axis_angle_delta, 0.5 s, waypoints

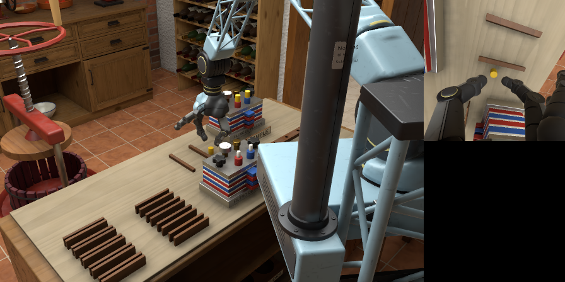R 726 274 77, 4 4 -100, 65 76 5, 30, tips 0 -28 176, 30 125 157, 0 26 178, -30 125 157. Base. Camera -529 393 810, 86 -8 -51, -10 -99 -1

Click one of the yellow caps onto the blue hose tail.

position: -0.1 0.1 -3.5; rotation: 0.72 0.69 0.01 0.7; gripper: 3.0; thumb: 0.0 0.0 0.0; index: 0.0 0.0 0.0; middle: 0.0 0.0 0.0; ring: 0.0 0.0 0.1
base: 0.0 0.0 0.0
